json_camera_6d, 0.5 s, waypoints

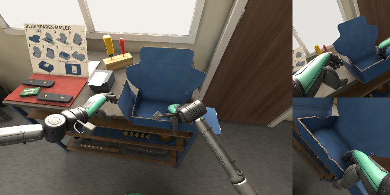R 119 118 600, 4 73 68, -11 -67 73, 79, tips 16 2 124, 21 93 125, 4 98 124, -12 89 122, -27 91 109. L -132 47 543, 44 31 84, -20 95 -24, 41, tips 15 -19 124, 21 -75 125, 4 -75 125, -12 -76 122, -28 -78 109. Base. Head 8 41. Camera 1305, -2 -67 -74
{"right": {"position": [0.119, 0.118, 0.600], "rotation": [-0.993, 0.104, -0.056, -0.112, -0.670, 0.734], "gripper": 0.079, "thumb": [0.016, 0.002, 0.124], "index": [0.021, 0.093, 0.125], "middle": [0.004, 0.098, 0.124], "ring": [-0.012, 0.089, 0.122], "little": [-0.027, 0.091, 0.109]}, "left": {"position": [-0.132, 0.047, 0.543], "rotation": [0.873, 0.062, -0.484, -0.200, 0.950, -0.239], "gripper": 0.041, "thumb": [0.015, -0.019, 0.124], "index": [0.021, -0.075, 0.125], "middle": [0.004, -0.075, 0.125], "ring": [-0.012, -0.076, 0.122], "little": [-0.028, -0.078, 0.109]}, "base": [0.000, 0.000, 0.000], "head": [0.139, 0.720]}

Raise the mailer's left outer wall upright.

{"right": {"position": [0.120, 0.127, 0.606], "rotation": [-0.993, 0.104, -0.060, -0.113, -0.642, 0.759], "gripper": 0.076, "thumb": [0.015, 0.002, 0.125], "index": [0.021, 0.091, 0.125], "middle": [0.004, 0.095, 0.125], "ring": [-0.012, 0.089, 0.122], "little": [-0.027, 0.091, 0.109]}, "left": {"position": [-0.097, 0.030, 0.532], "rotation": [0.751, 0.243, -0.614, -0.503, 0.813, -0.293], "gripper": 0.042, "thumb": [0.015, -0.019, 0.124], "index": [0.022, -0.075, 0.125], "middle": [0.004, -0.075, 0.125], "ring": [-0.012, -0.077, 0.122], "little": [-0.027, -0.078, 0.109]}, "base": [0.000, 0.000, 0.000], "head": [0.139, 0.718]}
